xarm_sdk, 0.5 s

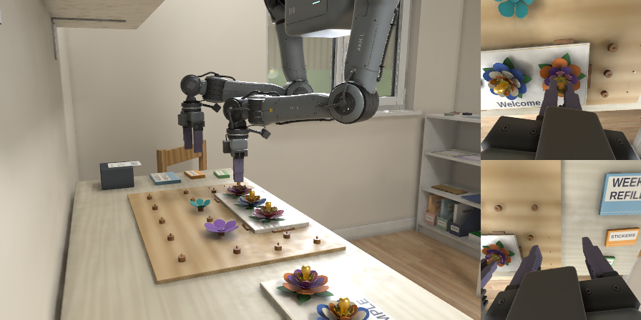R 336 -309 150, 0 0 -100, 17 -98 0, 70. L 245 -112 82, 0 0 -100, -26 -97 0, 15. Base. Camera 657 1015 381, -34 -92 -20, -94 35 -1
right.set_servo_cartesian([335.9, -309.1, 150.3, 180.0, 0.0, 10.0])
right.set_gripper_position(636)
left.set_servo_cartesian([244.9, -112.1, 81.6, 179.8, -0.1, -15.0])
left.set_gripper_position(133)
base.move(0.0, 0.0, 0.0)

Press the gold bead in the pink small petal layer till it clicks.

left.set_servo_cartesian([245.2, -112.2, 69.5, 179.7, -0.1, -14.9])
left.set_gripper_position(0)
base.move(0.0, 0.1, 0.0)
